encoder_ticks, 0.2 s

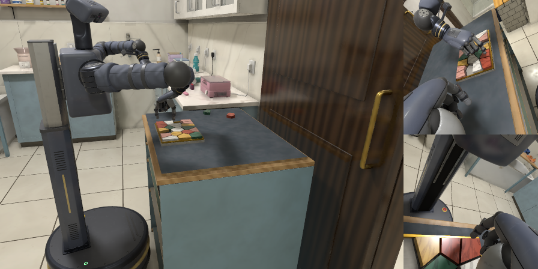R joints 99 46 -106 113 130 -71 -83, 365 -122 922, 0 0 -100, -76 65 0, 45, tips 15 6 124, 15 87 126, 7 44 68, -10 40 61, -21 39 56. L joints 115 71 -101 132 116 -59 -19, 361 166 1024, 0 0 -100, -22 97 0, 40, tips 15 -9 125, 15 -85 126, 7 -44 74, -10 -41 66, -21 -39 60. Torso joints 641. Base. Camera -27 -1372 1334, 40 84 -36, 91 -42 1
3177,2573,846,3336,3522,1235,1105,45,15,6,124,15,87,126,7,44,68,-10,40,61,-21,39,56,3358,2858,904,3555,3366,1376,1837,40,15,-9,125,15,-85,126,7,-44,74,-10,-41,66,-21,-39,60,641,0,0,2048

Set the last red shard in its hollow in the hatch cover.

3223,2665,795,3431,3453,1421,1377,45,15,6,124,15,87,126,6,44,73,-10,40,63,-21,39,58,3359,2859,905,3556,3367,1375,1837,40,15,-9,125,15,-85,126,7,-44,74,-10,-41,65,-21,-39,60,640,0,0,2048
